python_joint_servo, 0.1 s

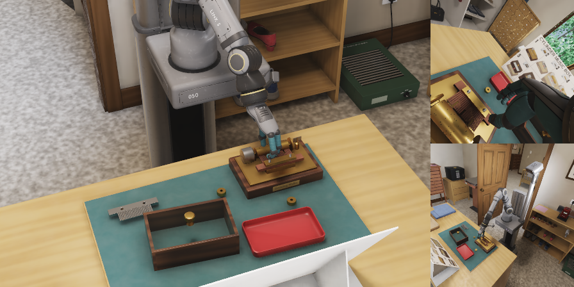R joints 34 22 41 115 -46 16 36, 521 33 123, -2 -2 -100, 100 8 -3, 30, tips 13 18 104, 20 61 106, 5 61 105. Torso joints 557. Base. Camera 1693 -472 1221, -73 23 -65, 33 94 -3
arm.servo_j([0.600, 0.382, 0.712, 2.011, -0.811, 0.287, 0.630])
arm.gripper.move(0.030)
arm.move_thumb(0.013, 0.018, 0.104)
arm.move_index(0.020, 0.061, 0.106)
arm.move_middle(0.005, 0.061, 0.105)
torso.move(0.557)
base.move(0.000, 0.000, 0.000)

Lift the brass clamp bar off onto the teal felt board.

arm.servo_j([0.255, 0.379, 0.444, 2.025, -1.084, 0.253, 1.095])
